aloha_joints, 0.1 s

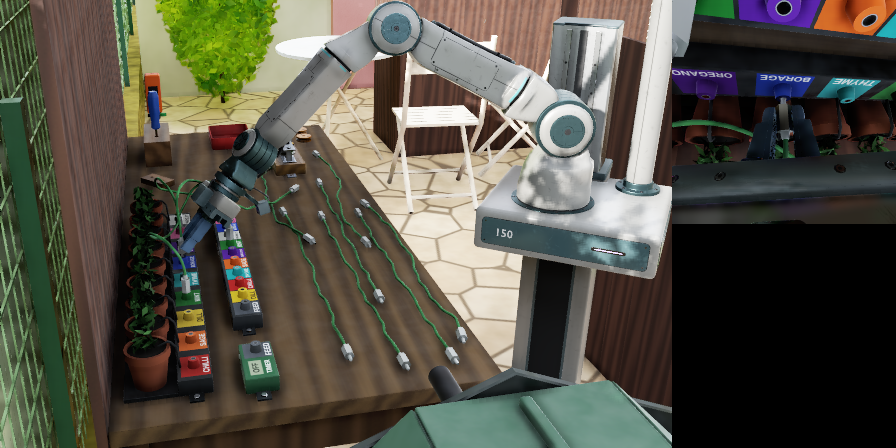R joints 67 56 11 81 63 10 -87, 482 -612 67, 55 -40 -73, 60 80 0, 15. Torso joints 563. Base. Camera 1598 255 699, -83 -40 -39, -44 90 0
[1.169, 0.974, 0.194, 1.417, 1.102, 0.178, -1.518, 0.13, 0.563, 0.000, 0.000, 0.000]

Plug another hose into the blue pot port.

[1.171, 0.993, 0.198, 1.408, 1.101, 0.173, -1.522, 0.00, 0.562, 0.000, 0.000, 0.000]
